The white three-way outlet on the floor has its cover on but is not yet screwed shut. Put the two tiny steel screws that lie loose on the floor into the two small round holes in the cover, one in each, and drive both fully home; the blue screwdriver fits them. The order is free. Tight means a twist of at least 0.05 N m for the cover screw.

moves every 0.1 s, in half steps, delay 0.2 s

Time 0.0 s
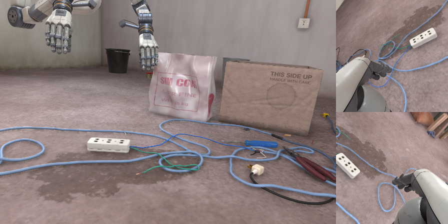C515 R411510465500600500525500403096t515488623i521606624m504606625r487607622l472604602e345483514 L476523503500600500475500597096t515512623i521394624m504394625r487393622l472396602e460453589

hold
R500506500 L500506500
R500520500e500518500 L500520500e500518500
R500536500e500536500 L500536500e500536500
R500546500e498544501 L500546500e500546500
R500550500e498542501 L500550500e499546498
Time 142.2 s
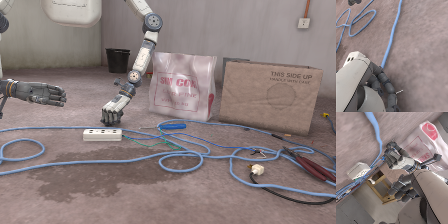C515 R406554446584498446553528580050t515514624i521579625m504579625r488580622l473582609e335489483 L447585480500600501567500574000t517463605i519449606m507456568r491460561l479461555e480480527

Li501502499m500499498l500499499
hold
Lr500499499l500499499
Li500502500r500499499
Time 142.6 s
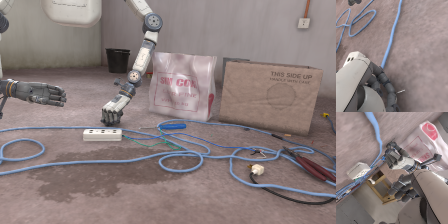C515 R406554446584498446553528580050t515514624i521579625m504579625r488580622l473582609e335489483 L447585480500600501567500574000t518462605i520450606m507456565r490459558l479460553e480480527

Lr500499499
hold
Lt500499500i500501500m500500501r500500501l500500501
Lm500501502r500500502
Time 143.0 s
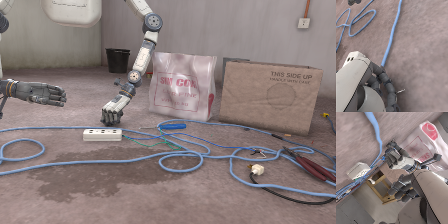C515 R406554446584498446553528580050t515514624i521579625m504579625r488580622l473582609e335489483 L447585480500600501567500574000t518462605i520450606m507455564r490458557l478459552e480480527

Lm500501503l501501502
Lr500500502
Lt500497499i500502499r500500501
L500500500m500499499r500500499l500500499
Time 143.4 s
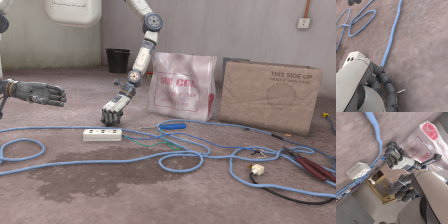C515 R406554446584498446553528580050t515514624i521579625m504579625r488580622l473582609e335489483 L447585480500600501567500574000t518462605i520450606m507456567r490458559l479460554e480480527

Lm500499498
Lr500499498
Ll500499499
Lm500500499
hold
L500496500t500499500i500501500m500501500l500500501
L500490500m500501502r500501501l501501501
L500484500r500501502l501501502
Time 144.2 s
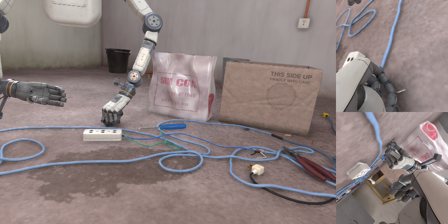C515 R406554446584498446553528580050t515514624i521579625m504579625r488580622l473582609e335489483 L447585480500600501567500574000t517461605i520450606m507455565r490457558l478459552e481480527

L500482500t500498499m500500502
L500482500
L498482501
L499482503
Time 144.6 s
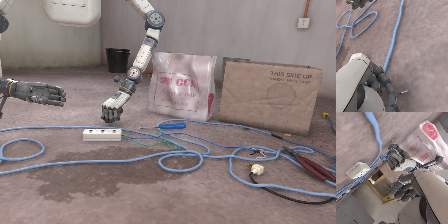C515 R406554446584498446553528580050t515514624i521579625m504579625r488580622l473582609e335489483 L448582480500600500567500574000t517462606i519450607m507456567r490458560l479460554e483478527

L500484500
L500490500
Lm499500501
hold
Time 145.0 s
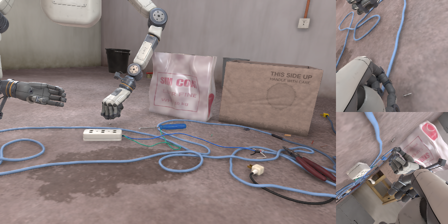C515 R406554446584498446553528580050t515514624i521579625m504579625r488580622l473582609e335489483 L447578481500600501567500574000t517462606i519450607m507456567r490458560l479460554e486475527

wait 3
L499500498
hold
L501500497
hold
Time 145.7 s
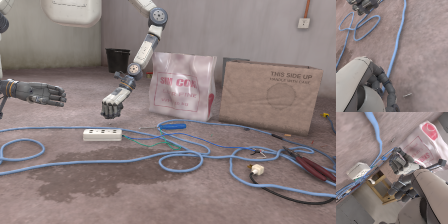C515 R406554446584498446553528580050t515514624i521579625m504579625r488580622l473582609e335489483 L447578480500600501567500574000t517462606i519450607m506456568r490458560l479460554e486474527

hold
L498502501498502501500
L496508505498510501500t501499500i500500499m500500501r500500501l500500501
L495516507500518500500t500502500i499495500m500500502r500501503l500500502
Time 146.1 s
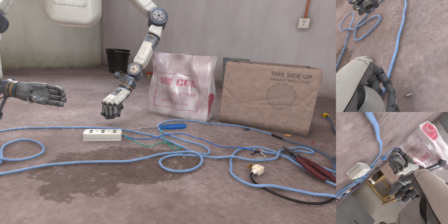C515 R406554446584498446553528580050t515514624i521579625m504579625r488580622l473582609e335489483 L447578480500600500567500574000t517462606i519450607m506456568r490458560l479460554e486474527

L495520507500522500500t500506501i498489501m500500505r500501505
L494520506500522500500t500507502i498489501m500500505r500501505l500500502
L496520505500514500500t500505501i499492501m500501503r500501503l500500502
L498520501t500502500m500500502
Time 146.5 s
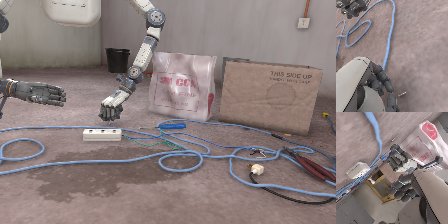C515 R406554446584498446553528580050t515514624i521579625m504579625r488580622l473582609e335489483 L446582481499600500576501565001t517465606i518443607m506456571r490460564l479460556e484476525

L498514501i500499500l500500502
hold
Ll500501501
hold
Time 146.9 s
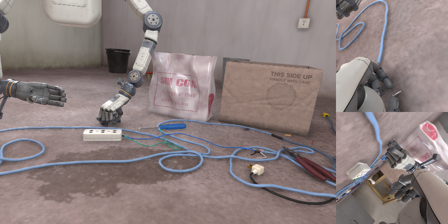C515 R406554446584498446553528580050t515514624i521579625m504579625r488580622l473582609e335489483 L446585482500600500579500562006t517468607i518437608m506457574r490460566l478460559e481479524

hold
hold
hold
L501500502
hold
L501500502
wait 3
L500502500
L500504500
L500504500
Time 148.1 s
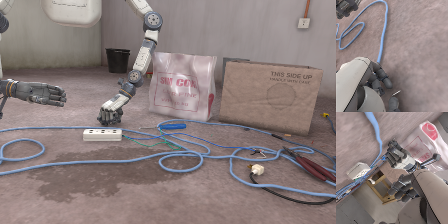C515 R406554446584498446553528580050t515514624i521579625m504579625r488580622l473582609e335489483 L446585482500600500579500562007t517468607i518437608m506457574r490460566l478461559e481479524

L500504500
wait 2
Lt500495500i500504501
hold
Li500505500
